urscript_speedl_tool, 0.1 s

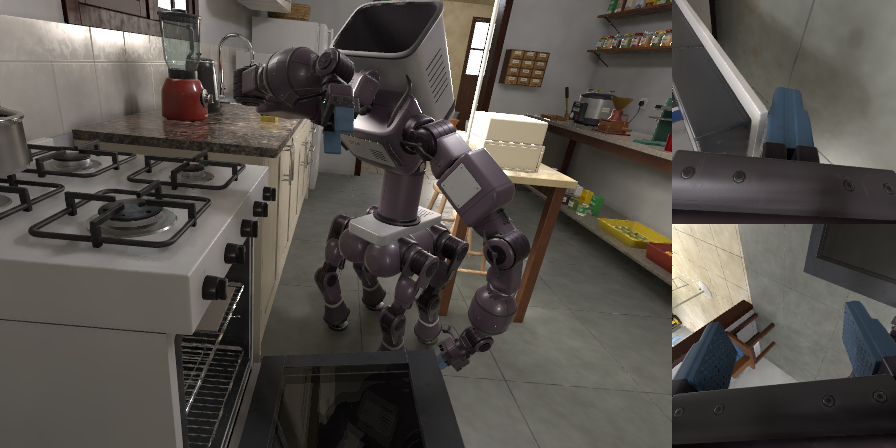R 18 151 852, 11 79 -61, -18 61 77, 93. L 410 899 1018, -72 70 -3, 70 72 3, 0. Camera 1168, 3 38 92, 100 -9 0

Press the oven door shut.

speedl(in_tool([0.000, 0.000, 0.000, 0.00, 0.00, 0.00]), a=5) # right
rq_move(4) # right
speedl(in_tool([-0.001, -0.162, -0.088, 0.39, 0.11, 0.05]), a=5) # left
rq_move(255) # left
